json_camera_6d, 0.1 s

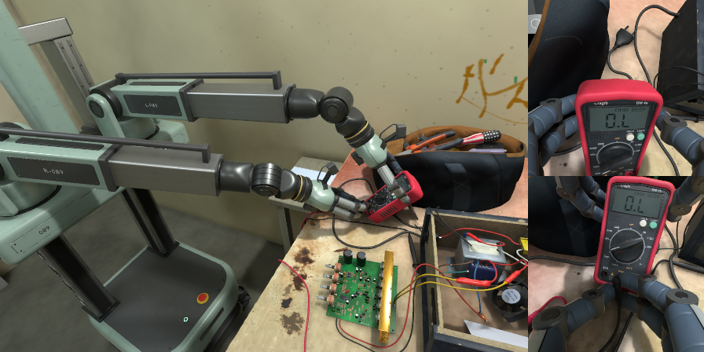R 230 71 715, 92 26 31, 16 46 -87, 1, tips 0 -8 144, 12 11 147, -12 9 146. L 313 26 678, 66 72 22, -22 47 -86, 70, tips 0 45 145, 12 -43 146, -12 -41 147. Camera 1288, -17 -81 -56
{"right": {"position": [0.230, 0.071, 0.715], "rotation": [0.368, -0.849, -0.380, 0.164, 0.461, -0.872], "gripper": 0.001, "thumb": [0.000, -0.008, 0.144], "index": [0.012, 0.011, 0.147], "middle": [-0.012, 0.009, 0.146]}, "left": {"position": [0.313, 0.026, 0.678], "rotation": [0.720, -0.514, -0.467, -0.221, 0.468, -0.855], "gripper": 0.070, "thumb": [0.000, 0.045, 0.145], "index": [0.012, -0.043, 0.146], "middle": [-0.012, -0.041, 0.147]}}

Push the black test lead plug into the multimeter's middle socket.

{"right": {"position": [0.234, 0.073, 0.717], "rotation": [0.369, -0.848, -0.380, 0.165, 0.462, -0.872], "gripper": 0.000, "thumb": [0.000, 0.007, 0.137], "index": [0.012, -0.002, 0.141], "middle": [-0.012, -0.003, 0.141]}, "left": {"position": [0.313, 0.026, 0.679], "rotation": [0.721, -0.513, -0.467, -0.222, 0.467, -0.856], "gripper": 0.055, "thumb": [0.000, 0.017, 0.140], "index": [0.012, -0.020, 0.142], "middle": [-0.012, -0.018, 0.143]}}
